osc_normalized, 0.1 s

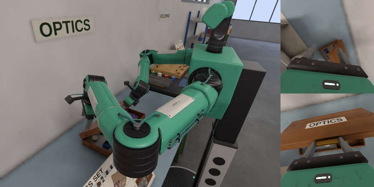R 494 41 219, 52 -8 -85, -15 -99 0, 80. L 551 366 332, 31 -1 -95, 68 -70 23, 74. Base. Camera 142 883 829, 25 -84 -48, -95 -32 6

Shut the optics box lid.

[-0.064, 0.011, -0.085, 0.004, -0.040, -0.001, -0.24, 0.000, 0.000, 0.000, 0.000, 0.000, 0.000, -0.35, 0.000, 0.000, 0.000]
